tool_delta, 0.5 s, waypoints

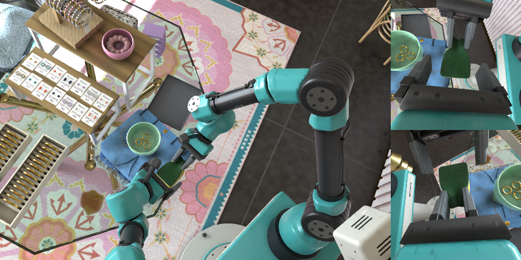R 71 1237 373, -56 57 -59, -72 1 69, 29. L 20 1222 323, 59 57 58, 70 0 -71, 94. Camera 1482, 9 93 36, 100 -9 0

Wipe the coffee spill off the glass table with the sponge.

R500500500500500500497 L498500519500500500500
